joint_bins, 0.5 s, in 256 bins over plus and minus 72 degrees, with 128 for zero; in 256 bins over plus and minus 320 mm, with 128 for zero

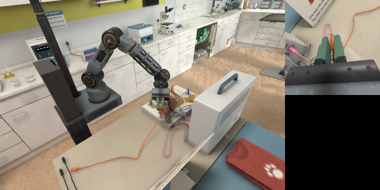R joints 55 33 104 -69 65 -49, 202 -474 185, -66 -54 -53, -64 77 0, 11. Torso joints 575. Base. Camera -221 -885 699, 49 65 -58, 75 -65 -8

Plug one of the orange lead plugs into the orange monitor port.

120 136 114 99 91 111 1 128 128 128 128
